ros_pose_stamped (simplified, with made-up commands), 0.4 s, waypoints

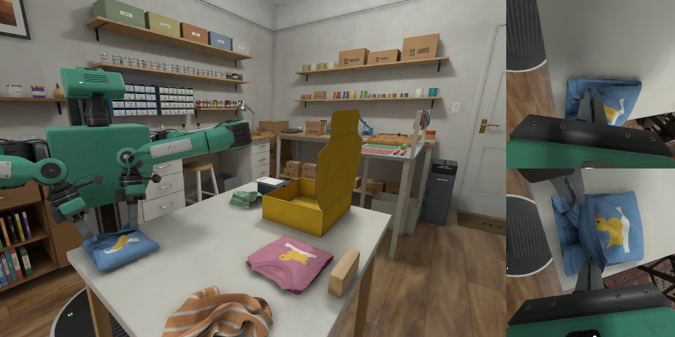R 398 -119 44, 23 26 -94, 96 10 27, 3. L 381 -1 44, 29 -15 -94, 96 9 28, 5. Base. Camera 1152 -174 401, -72 64 -25, 66 75 0
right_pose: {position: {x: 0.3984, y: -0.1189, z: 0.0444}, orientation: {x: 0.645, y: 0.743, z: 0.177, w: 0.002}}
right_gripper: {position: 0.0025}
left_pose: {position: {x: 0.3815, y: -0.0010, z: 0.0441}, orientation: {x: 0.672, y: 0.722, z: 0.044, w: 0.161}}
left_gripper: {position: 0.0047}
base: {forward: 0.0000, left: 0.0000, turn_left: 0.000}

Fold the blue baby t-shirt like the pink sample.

right_pose: {position: {x: 0.3988, y: -0.1200, z: 0.0435}, orientation: {x: 0.645, y: 0.744, z: 0.175, w: 0.004}}
right_gripper: {position: 0.0029}
left_pose: {position: {x: 0.3787, y: 0.0045, z: 0.0429}, orientation: {x: 0.672, y: 0.722, z: 0.044, w: 0.161}}
left_gripper: {position: 0.0028}
base: {forward: 0.0000, left: -0.0002, turn_left: 0.000}
